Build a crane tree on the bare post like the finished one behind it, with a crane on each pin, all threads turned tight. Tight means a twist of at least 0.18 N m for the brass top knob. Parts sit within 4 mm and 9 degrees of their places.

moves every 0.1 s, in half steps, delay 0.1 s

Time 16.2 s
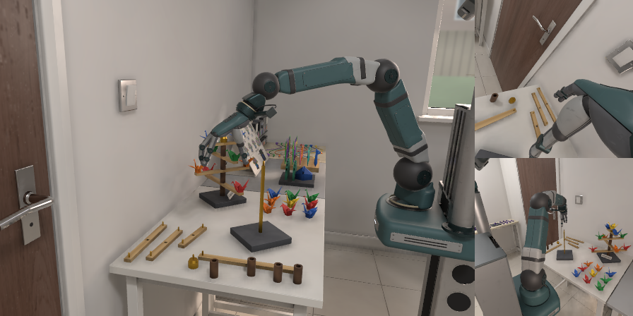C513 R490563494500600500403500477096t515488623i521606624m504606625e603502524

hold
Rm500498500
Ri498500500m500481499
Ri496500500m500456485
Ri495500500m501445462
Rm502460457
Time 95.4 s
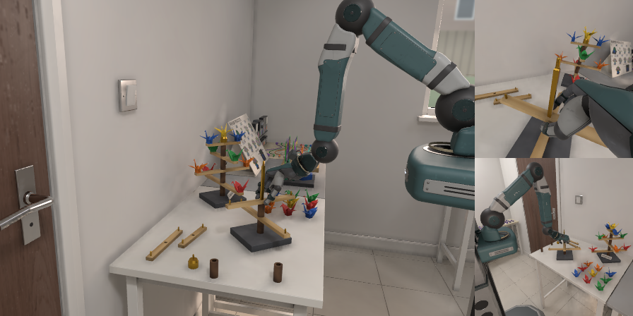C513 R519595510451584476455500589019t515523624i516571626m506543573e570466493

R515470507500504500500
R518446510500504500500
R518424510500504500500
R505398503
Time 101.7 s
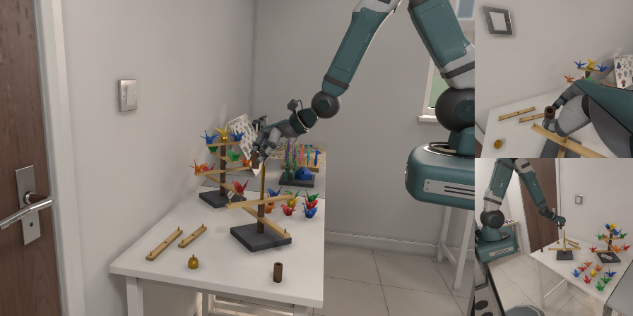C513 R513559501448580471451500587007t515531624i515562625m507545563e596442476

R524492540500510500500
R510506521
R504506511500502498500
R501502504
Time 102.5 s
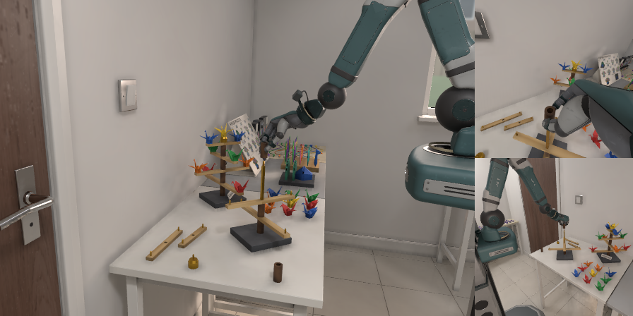C513 R518556510446580475459500591007t515531624i515562625m507545563e602440477

R500518498
R500520498
R500520500
R500520500
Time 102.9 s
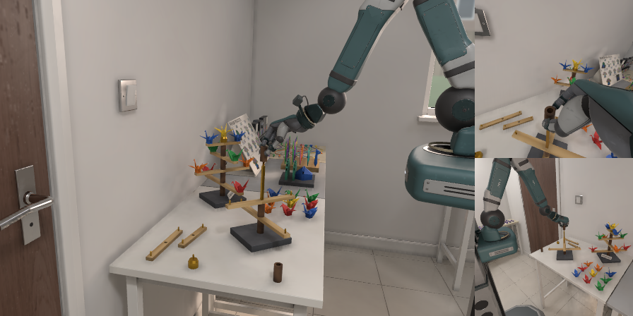C513 R518559510446581476458499591007t515531624i515562625m507545563e598441478

R500520500
R500522500
R500526500
R500532500
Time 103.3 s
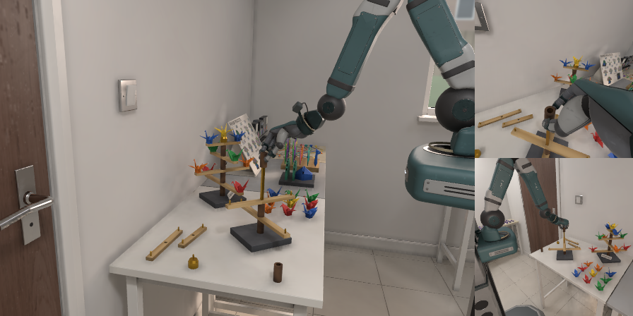C513 R518563510446581476458499591007t515531624i515562625m507545563e594443480

R500546500
R500558500
R500568500
R500570500
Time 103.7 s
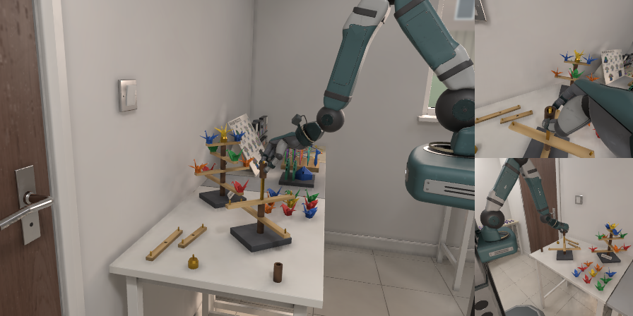C513 R518573510446581476458499591007t515531624i515562625m507545563e586449485

R502562500
R500548500
R500534500
R502524500
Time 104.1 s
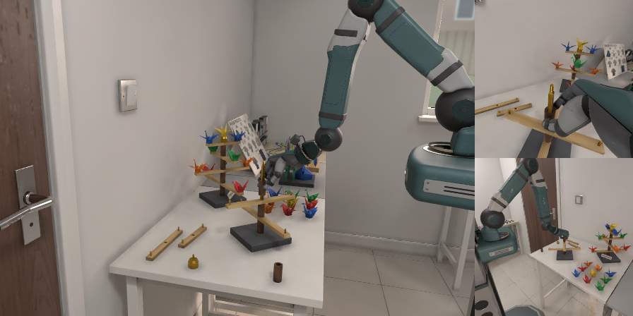C513 R518584510446581476458499591007t515531624i515562625m507545563e576459490

R502512502
hold
hold
Rt500506499i501493498
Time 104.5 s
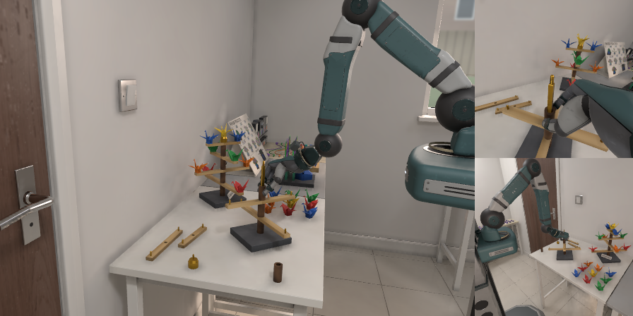C513 R519589510446581476458499591007t516531624i515562625m507545563e573461492

Rt500502500i500498500
R500500500t500499500i500501500
Rt500497500i500503500
Rt500496500i500504500
hold
Ri500504500m500499503
Rm500500506
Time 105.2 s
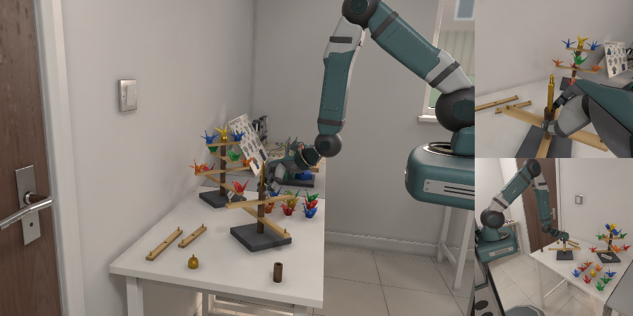C513 R519589510446581476458499591014t516527624i515566626m507545563e573461492

Rt500499500m500500507
Rm500500506
Rm499499505
hold
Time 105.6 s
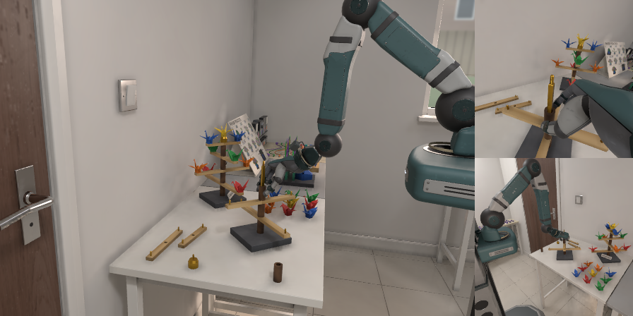C513 R519589510446581476458499591015t515526624i515569625m507544570e573461492

R502496500m500500502
R511484505500502502500
R521470509500504500500
R522458519503504497500m500500501
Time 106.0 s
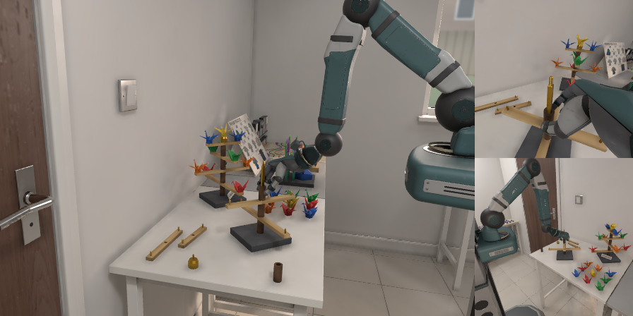C513 R519587510445580477459499591015t515526624i515569625m506543573e574460491

R513456532506502493500
R486476552512494484500
R456502566517484477500
R425524559520474474500
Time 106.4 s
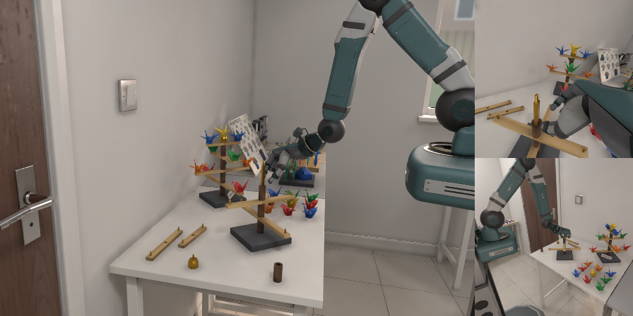C513 R521580517450584480459497591015t515526624i515569625m507543574e582454491

R405534540518466473500
R391540508518462475500
R384542480515460481500
R380542458514462485500
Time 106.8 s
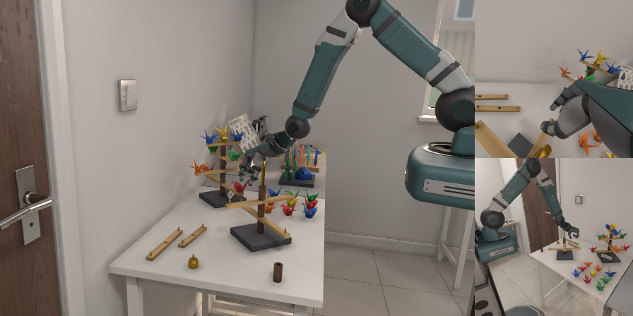C513 R503587525471594483438495579015t515526624i515569625m507543574e574462493

R381540444511462488500
R383538436510464490500
R384538433510466492500
R386540431510468492500
